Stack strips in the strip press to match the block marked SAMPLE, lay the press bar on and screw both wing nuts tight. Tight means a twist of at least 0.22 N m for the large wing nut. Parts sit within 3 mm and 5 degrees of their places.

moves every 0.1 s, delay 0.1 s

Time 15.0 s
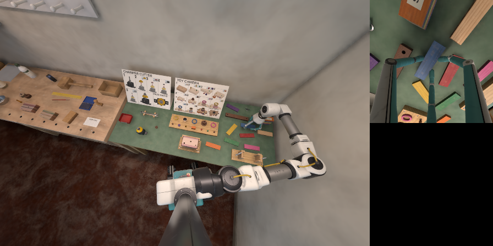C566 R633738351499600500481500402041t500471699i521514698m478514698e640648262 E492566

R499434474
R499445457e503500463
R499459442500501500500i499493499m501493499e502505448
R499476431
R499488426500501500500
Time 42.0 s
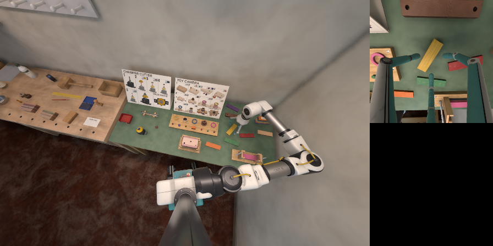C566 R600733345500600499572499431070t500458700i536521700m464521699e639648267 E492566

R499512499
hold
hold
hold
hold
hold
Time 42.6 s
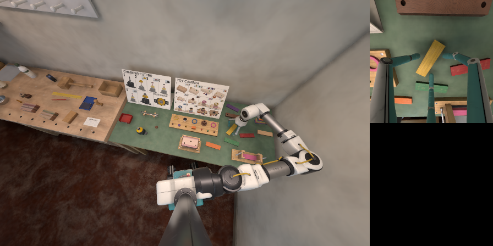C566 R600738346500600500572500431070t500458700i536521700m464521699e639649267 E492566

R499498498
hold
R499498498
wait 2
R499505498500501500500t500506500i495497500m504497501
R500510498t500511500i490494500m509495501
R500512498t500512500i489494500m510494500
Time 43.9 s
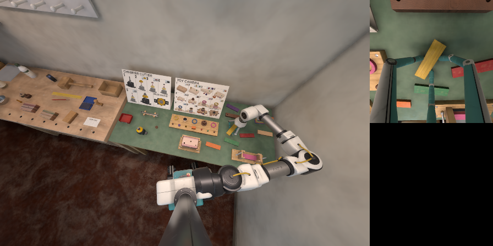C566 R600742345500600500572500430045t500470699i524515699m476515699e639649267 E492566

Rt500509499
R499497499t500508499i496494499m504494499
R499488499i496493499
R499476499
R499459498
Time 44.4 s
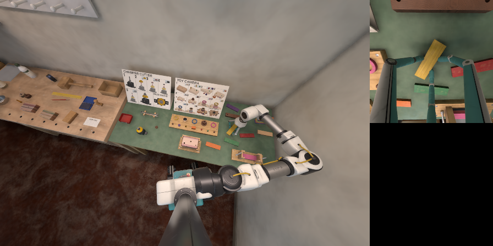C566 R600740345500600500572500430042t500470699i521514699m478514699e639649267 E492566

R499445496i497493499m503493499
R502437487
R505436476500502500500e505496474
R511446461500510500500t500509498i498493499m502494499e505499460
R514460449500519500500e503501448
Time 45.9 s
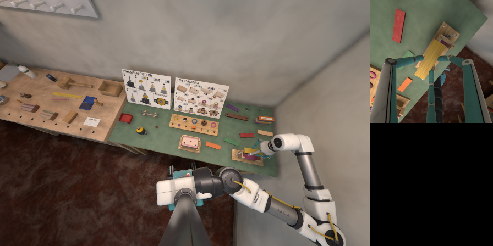C566 R617710289500600502482502402042t500470699i522513699m477513699e629649202 E492566

R501520493
R500512500
R499504501
hold
hold
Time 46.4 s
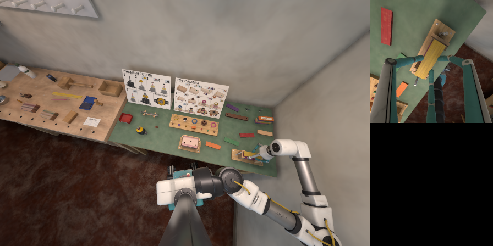C566 R618718286500600501479501402042t500470699i522513699m477513699e626650197 E492566

hold
hold
hold
R499499502
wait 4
R498503500501500500500
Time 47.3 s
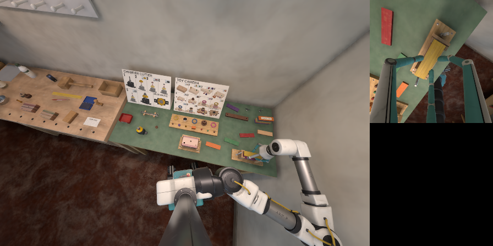C566 R618718287500600501479501402042t500470699i522513699m477513699e626650197 E492566

R498508499
R499514499
R499517500
R499522500500500499500e500504501
R499525501e500507500
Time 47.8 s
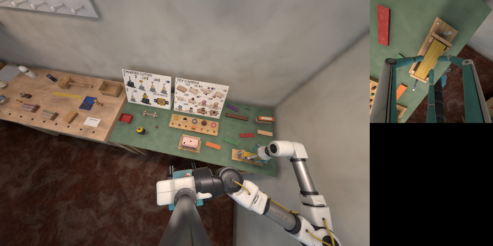C566 R618723286500600502479502402042t500470699i522513699m477513699e625651196 E492566

R499524501i493496498m507496498
R499519501t500507499i495497499m505497499
R499512501t500502500i499499500m501499500
Rt500499500i502499500m498499500
Rt500498500i503499500m497499500
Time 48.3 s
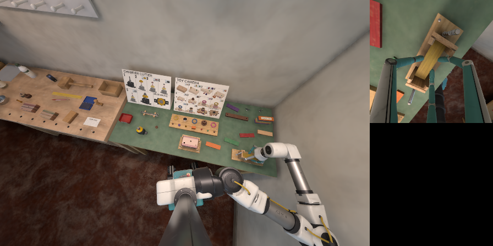C566 R618732287501600502479502402042t500470700i521515699m479515699e625653196 E492566

Rt500498500i503500500m497500500
Rt500497500i504500500m496500500
Rt500494500i508503500m493503500
Rt500490500i515507500m487506500
R499499500t500493500i512506500
Rt500497500i506503500m494503501
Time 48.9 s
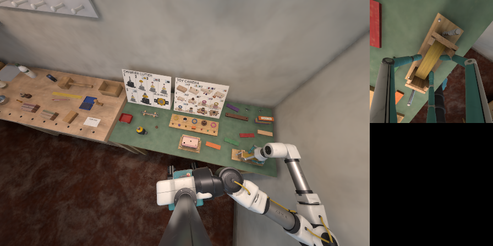C566 R618732287501600502479502402055t500464700i528517699m472517699e625653196 E492566

R499497500
R499488500i499499500
R500476502m501500500e501499502
R504460506e504496507
R511449513e509494515
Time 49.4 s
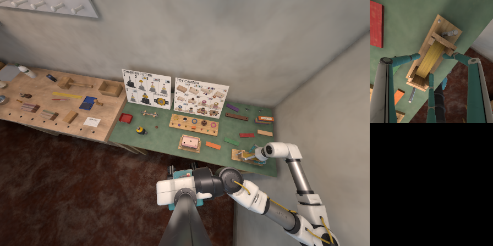C566 R618730287501600502479502402071t500459700i536521699m464521700e625652196 E492566

R523448526e517491529
R534455538499500499500e523491541
R543470548499500498500e525491551
R547484553498501496500e524491555
R549493556498501495500e521492558
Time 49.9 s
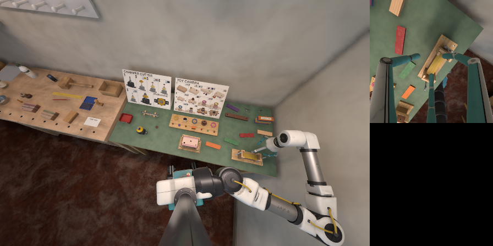C566 R629710298501600502479502402070t500459700i535520699m464521700e633649209 E492566

R549498556498501495500e518494558
R549501556499501495500e514496558
R549505555499501495500e511497559
R546519550499500495500e507499553
R541533544e504501547
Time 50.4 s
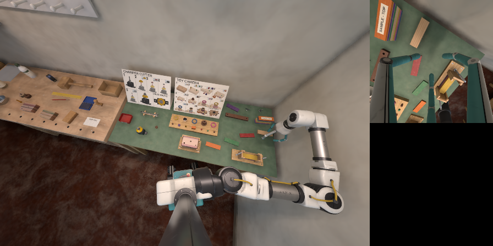C566 R651709322506600498477500403070t500459700i535520699m464521700e640646234 E492566

R531549531e502504534
R520556520
R510552509
R503541502
R500525499
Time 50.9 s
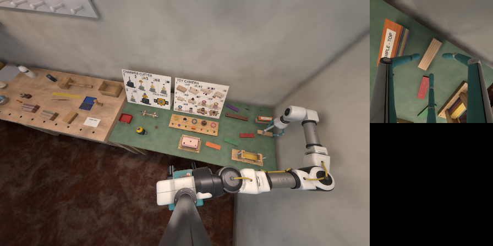C566 R664729336509600497478499402070t500459700i535520699m464521700e640647250 E492566

R499512498
hold
hold
hold
hold
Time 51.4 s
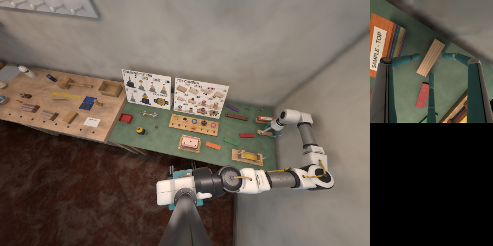C566 R665736336510600498478500402070t500459700i535520699m464521700e641647250 E492566

hold
R499498498
R499498497
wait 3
R497502498
R495506498t500503500i498499500m502498500
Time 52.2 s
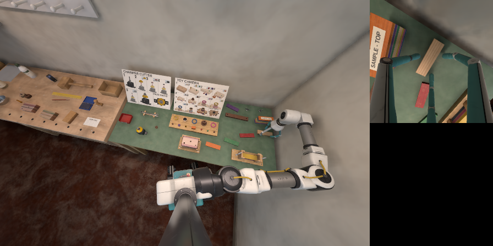C566 R665736336510600498478500402070t500459700i535520699m464521700e641647250 E492566

R495511498t500508500i493496500m507495500
R496513499t500512500i490494500m510494500
R498511499t500512500i490494500m511494500
R499507499t500512500i490494500m511494500
R499503499t500502499i498499499m503498499
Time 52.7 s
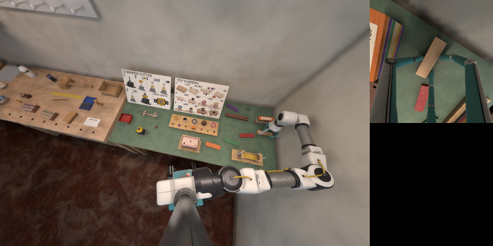C566 R664740335510600498478500402051t500469700i528516699m472516700e641647251 E492566

Rt500506498i495495498m505495498
Rt500507497i495494497m505494497
Rt500510498i493493498m506493498
hold
R499498499t500509499i495493499m504493499
R499489499
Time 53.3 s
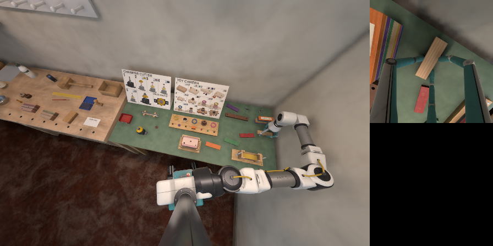C566 R664741336510600498478500402042t500471699i522514698m478515699e641647251 E492566

R499477499
R498459498t500509498i497493499m504492499
R496445496e500499492
R489436490e500501486
R481436481i498492499m503493499
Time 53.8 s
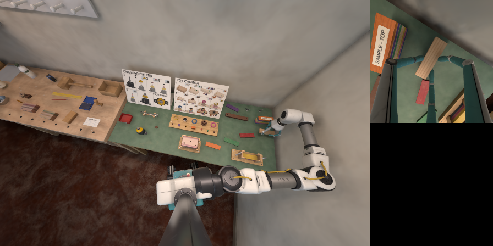C566 R663730335510600498478500402042t500470700i522514699m478514699e641646248 E492566

R469446469
R460461458
R452477451e494500453
R449489448500500501500m501492499e492503452
R447496446e489504450
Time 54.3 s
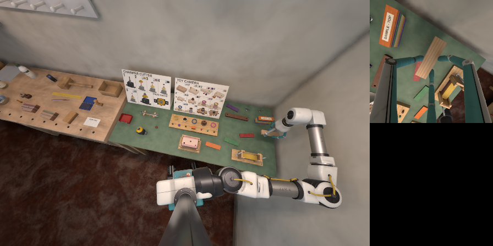C566 R651709322510599499478501402042t500470700i522513699m478514699e639646234 E492566

R447498447501499501500e486503449
R447500446e483503449
R447500447e481504451
R450504450e481505456
R455509455500500502500e480507458
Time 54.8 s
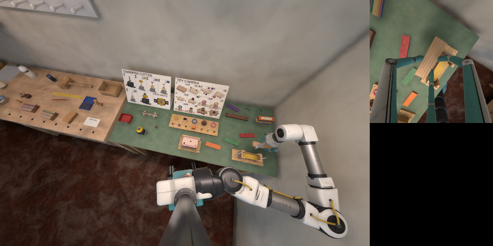C566 R628708299511599500479503402042t500470700i522513699m477513699e633647211 E492566

R468518469
R482524483
R493521495
R498512500
hold
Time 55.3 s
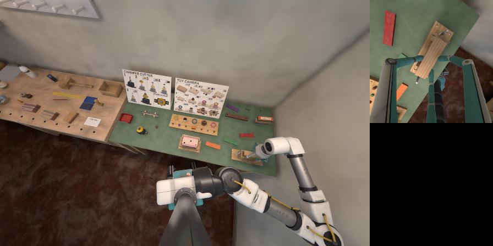C566 R616717287509600501479503402042t500470700i522513699m477513699e628650200 E492566

hold
hold
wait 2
R499499502
hold
hold
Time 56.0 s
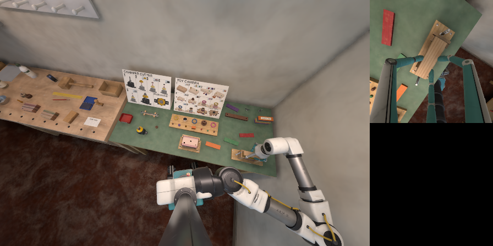C566 R616718288509600500479502402042t500470700i522513699m477513699e628650200 E492566

hold
hold
R499505499
R499511498
R499519498499500500500e499504498
R499522499e500505501
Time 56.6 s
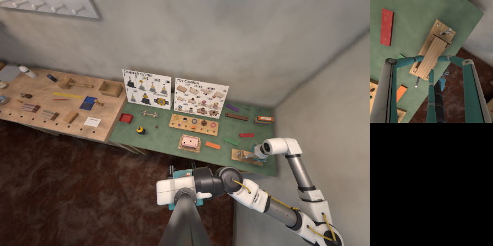C566 R616720288509600500479502402042t500470700i522513699m477513699e628650200 E492566

R499524500e500506500
R500521501t500508498i499495499m502495499
R499515500t500503500i500498500m498498500
R499508501t500499500i501500500m497500501
Rt500498500i501500500m496500500
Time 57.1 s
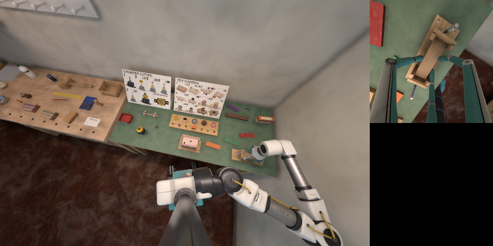C566 R616729287509600499479501402041t500469700i522514699m480514699e628651200 E492566

Rt500498500i502500500m495500500
Rt500498500i503501500m495500500
Rt500498500i503501500m495500501
R502497500t500493500i509504500m488503501
R505496499t500491500i511506500m483506500
R505496499t500494499m483506499
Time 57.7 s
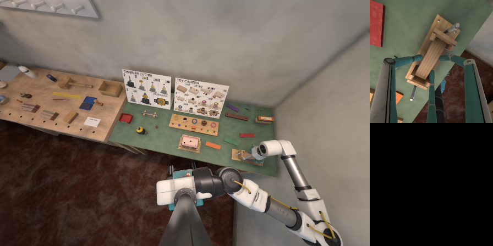C566 R616729287509600500479501402052t500464700i527516699m474517700e628651200 E492566

R502497499m488504499
Rm495501500
Rm504498500
Rt500500501m507498501
R499497500m506498500
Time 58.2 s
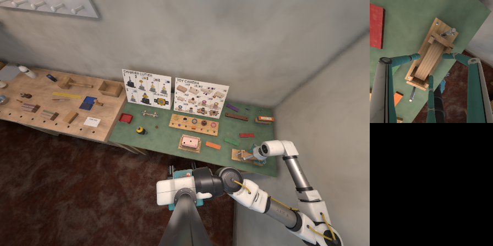C566 R618729286509600499479501402074t500459699i535521699m458523699e627650199 E492566

R498489501
R497477503
R492462509e506498511
R486453517e513497523
R475456531500503501500e522497544
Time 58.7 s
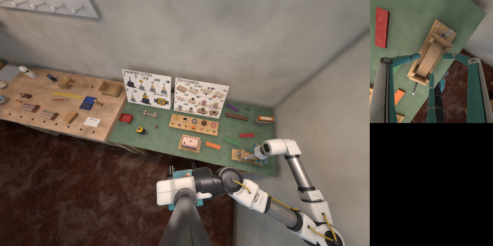C566 R617722287509600500479502402070t500458700i536521699m465521699e628649200 E492566

R465466544500507503500e529496561
R458484552500511505500e528497574
R457501555501513507500e521499574
R460523550500511506500
R466539542501508504500
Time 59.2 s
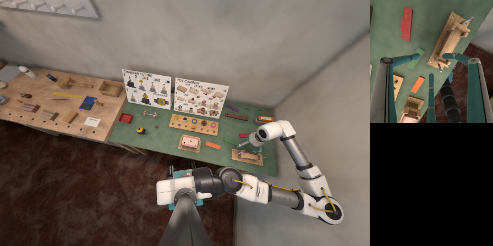C566 R603710305504600499468501405070t500458700i536521699m464521699e639648226 E492566

R476552528
R485557516
R493551506
R497540501
R499524499
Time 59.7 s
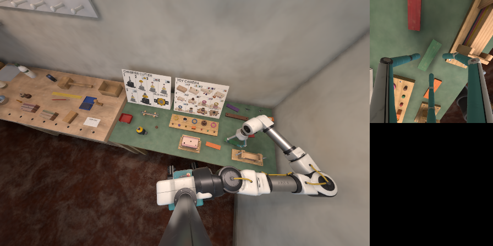C566 R593731317501600499462499408070t500458700i536521699m464521699e641647244 E492566

R499512498
hold
R499500499500500500500
hold
hold
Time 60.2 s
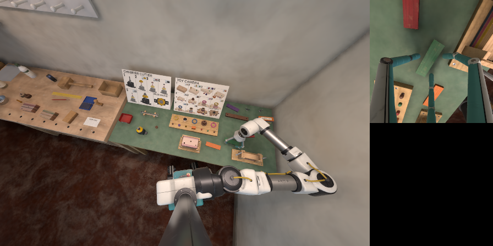C566 R593738317500600500462500408070t500458700i536521699m464521699e641647245 E492566

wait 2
R499498498
hold
R499498497
R499499498
hold
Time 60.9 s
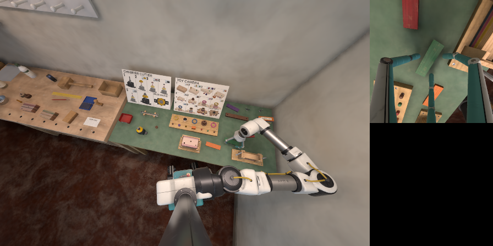C566 R593738317500600500462500408070t500458700i536521699m464521699e641647245 E492566

hold
R498504500t500506499i496497500m505497500
R498510500t500512499i491494500m509495500
R498511500t500512500i490494500m510494500
R499508499t500511500i490494500m510494500
R499503499t500505500i495497500m505497500
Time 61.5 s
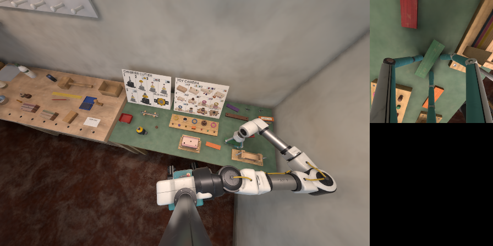C566 R593741317500600499462500408051t500469699i528516699m472516699e641647246 E492566

Rt500503499i497497499m503497499
Rt500507498i494495498m506495498
hold
Rt500510498i493493498m507493498
R499498498t500508498i495493498e500504496
R499490498
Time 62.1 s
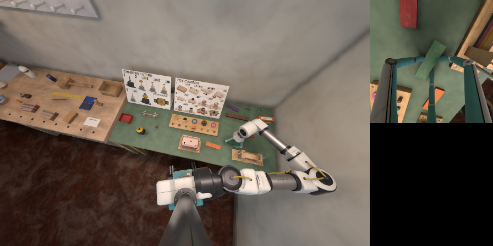C566 R593742317500600500462500408043t500471699i523515699m477515699e641647247 E492566

R499478499
R499460499i497493499m503493499
R500447497
R506438491
R513437482500499500500e497502468
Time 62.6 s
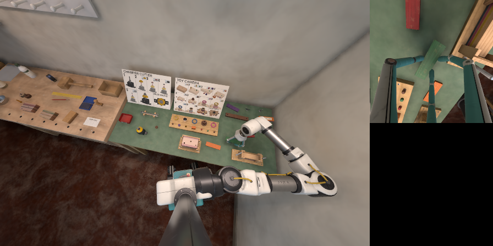C566 R593733317500600500462500408042t500470699i522514699m478514699e641647243 E492566

R523446469500496500500i498493499m502493499e494504450
R532458457501492500500e487506436
R539475448501489500500e480506421
R542488445501488500500e473507419
R540501447500490500500e469507424
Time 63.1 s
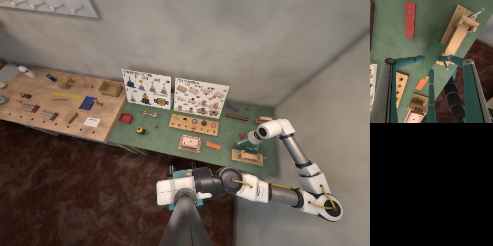C566 R604710304500600501469501405042t500470699i522513699m478513699e637649221 E492566

R536511454500492499500e469507436
R524520468e477507459
R513524483e486506476
R504520494e495503493
R500512500e499502499
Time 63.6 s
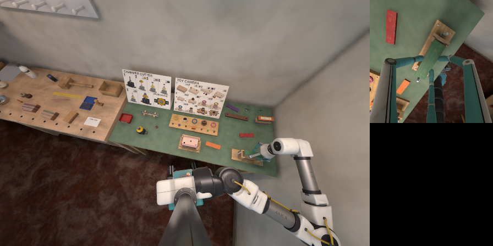C566 R618715287500600502479502402042t500470699i522513699m478513699e626652198 E492566

hold
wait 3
R499499500
hold
R499500501
hold
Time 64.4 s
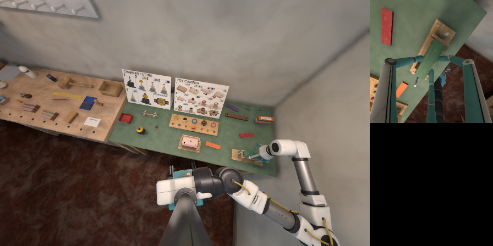C566 R618718287500600502479502402042t500470699i522513699m478513699e626652197 E492566

hold
hold
hold
R499503500
R498507500
R498512500
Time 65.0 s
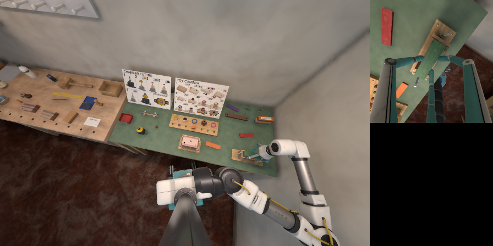C566 R618719287500600502479502402042t500470699i522513699m478513699e626652197 E492566

R498514500
R499514500
R499514500t500507499i499494499m501494499e499506499
R500510501t500502500i500498500m501498500
R499505501t500499500i501500500m499500500
